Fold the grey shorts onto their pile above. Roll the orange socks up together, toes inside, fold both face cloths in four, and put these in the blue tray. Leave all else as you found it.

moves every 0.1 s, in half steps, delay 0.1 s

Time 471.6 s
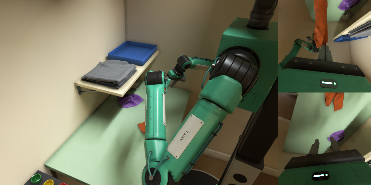C534 R557666522467593514411474462040e657638552 L534616464523547585411475538003e523634335

hold
hold
hold
hold
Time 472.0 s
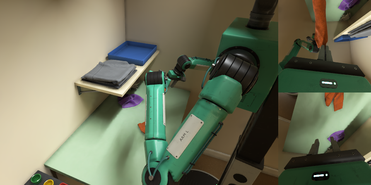C534 R557666522467593514411474462040e657638552 L534616464523547585411475538003e523634335

hold
hold
hold
hold
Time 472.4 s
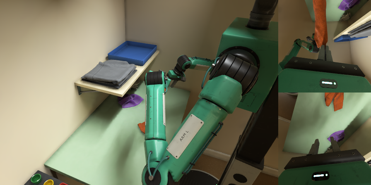C534 R557666522467593514411474462040e657638552 L534616464523547585411475538003e523634335

hold
hold
hold
hold
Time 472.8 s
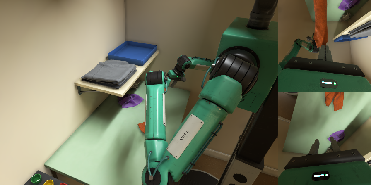C534 R557666522467593514411474462040e657638552 L534616464523547585411475538003e523634335

hold
hold
hold
hold
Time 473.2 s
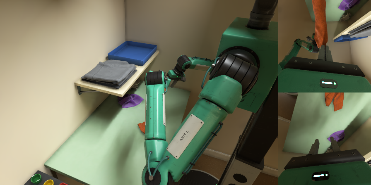C534 R557666522467593514411474462040e657638552 L534616464523547585411475538003e523634335

hold
hold
hold
hold
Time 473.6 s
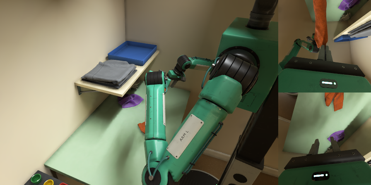C534 R557666522467593514411474462040e657638552 L534616464523547585411475538003e523634335

hold
hold
hold
hold
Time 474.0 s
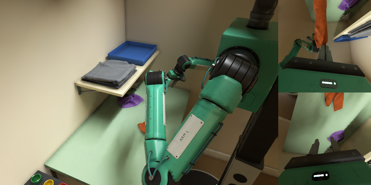C534 R557666522467593514411474462040e657638552 L534616464523547585411475538003e523634335

hold
hold
hold
hold
